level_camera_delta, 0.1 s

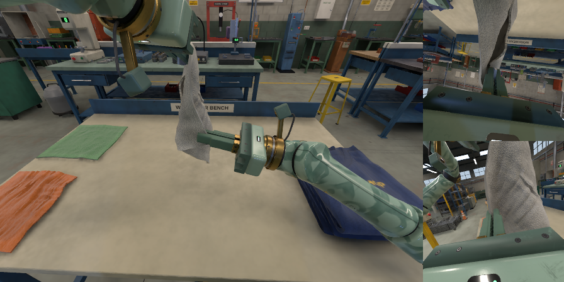R -16 195 290, -97 -16 18, 19 0 98, 3. L -53 57 352, 28 51 81, -94 -3 35, 3. Base. Head 0 36. Camera 1286, 0 58 81, 100 0 0

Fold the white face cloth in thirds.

R511495500499499485497 L496504496494504506498 B500500500
